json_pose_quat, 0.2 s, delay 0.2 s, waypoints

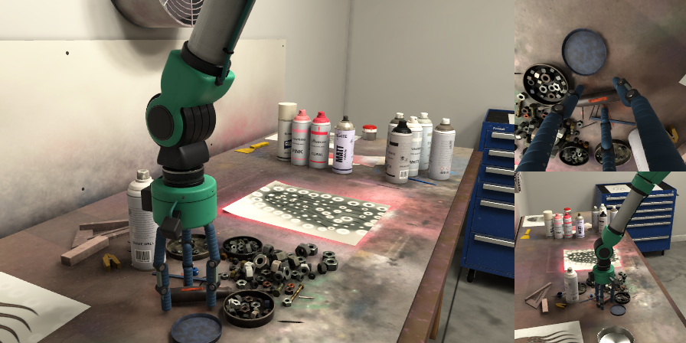R 565 465 19, 0 0 -100, -40 92 0, 68. Camera -89 529 433, 92 -26 -29, -27 -96 1
{"arm": {"position": [0.565, 0.465, 0.019], "rotation": [0.000, 0.205, -0.979, 0.000], "gripper": 0.068}}

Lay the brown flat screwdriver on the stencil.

{"arm": {"position": [0.565, 0.465, 0.021], "rotation": [-0.001, 0.199, -0.980, -0.001], "gripper": 0.024}}
